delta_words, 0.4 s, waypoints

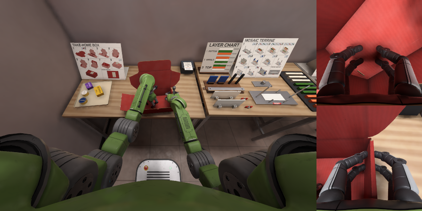R 102 673 533, -6 61 79, 100 -1 9, 8, tips 19 -8 144, 18 15 143, -18 15 144, -18 -16 144. L -59 704 467, 3 100 1, 80 -2 -60, 30, tips 19 23 146, 18 -23 147, -18 -22 146, -18 23 147. Base. Head 0 57. Camera 723, 0 84 54, 100 0 0

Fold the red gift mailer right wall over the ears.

R right 2 up 4 away 1 tipleft 6 close 8t500524484i500467480m500467479r500532482 L left 1 down 10 near 2 tipright 1 open 1t500499500i500500500m500488504r500499500 B500500500
